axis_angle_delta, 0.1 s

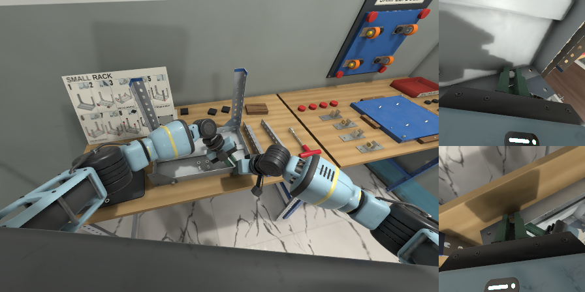R 494 -40 24, 32 43 -84, -28 89 35, 12. L 523 -26 23, -16 -58 -80, 24 -81 54, 12. Base. Head 5 49. Camera 141 6 576, 66 5 -75, 8 -100 0

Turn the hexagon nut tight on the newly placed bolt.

right position: -0.1 0.0 -0.2; rotation: 0.94 0.32 -0.07 7.9; gripper: 0.0
left position: -0.3 -0.2 -0.1; rotation: -0.33 0.54 -0.77 0.8; gripper: 0.2
base: 0.0 0.0 0.0
head: 0.1 0.0
